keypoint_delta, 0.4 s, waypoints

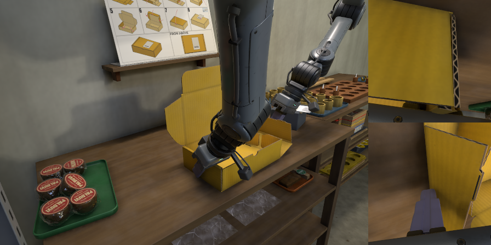R 286 335 754, -48 88 1, -69 -37 -63, 0. L 22 366 558, -36 81 47, -81 -2 -58, 14. Base. Camera 390, -2 36 93, 100 7 0

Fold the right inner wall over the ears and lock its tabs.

R467470476539517536476490481 L505515500498494507490494502 B500500500
